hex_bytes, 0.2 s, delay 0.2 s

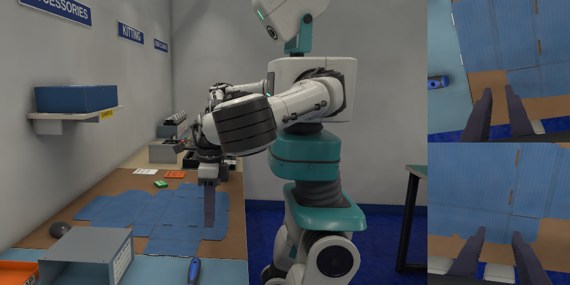R 15 364 1037, 0 100 0, 8 0 100, 45. L -8 376 745, 0 100 0, 8 0 100, 22. Base. Camera 449, 0 21 98, 100 -1 0

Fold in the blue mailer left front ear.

80B7FF9128027F7801FFE7FD7FD8E5800800800FFB800800800
